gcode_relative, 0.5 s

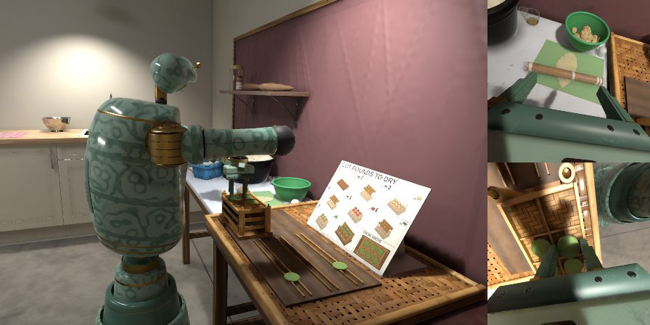R 369 21 169, -1 -2 -100, -100 0 1, 42. L 461 403 203, 77 4 -64, 5 -100 -1, 110. Base. Camera -45 -1102 563, 35 91 -21, 93 -35 3

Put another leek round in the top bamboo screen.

T1 G91 G1 X-0.9 Y1.5 Z-6.6 A0.0 B0.0 C0.0 S65.6
